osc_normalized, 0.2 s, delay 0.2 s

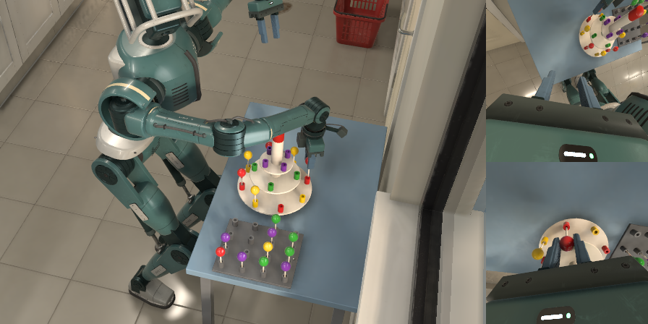R 526 3 125, 0 0 -100, 49 -87 0, 25. L 294 259 353, 31 -29 -91, -42 -90 15, 44. Base. Camera 821 -1385 1577, -24 65 -72, 93 36 2

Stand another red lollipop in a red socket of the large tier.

[0.003, 0.004, -0.041, -0.010, 0.011, 0.005, 0.99, 0.000, 0.000, 0.000, 0.000, 0.000, 0.000, 0.20, 0.000, 0.000, 0.000]
